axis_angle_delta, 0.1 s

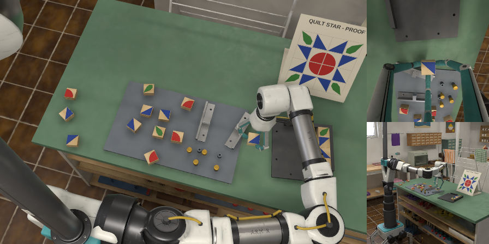R 471 -396 83, 0 1 -100, -90 44 1, 40, tips 0 -26 199, 25 15 199, -21 13 199. Base. Camera -72 -283 1333, 39 10 -91, 25 -97 0

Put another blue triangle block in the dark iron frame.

position: 2.6 -6.7 -0.1; rotation: -0.16 -0.21 0.96 1.6; gripper: 2.5; thumb: 0.0 0.8 -0.2; index: -1.0 -0.9 -0.3; middle: 0.4 -0.3 -0.1
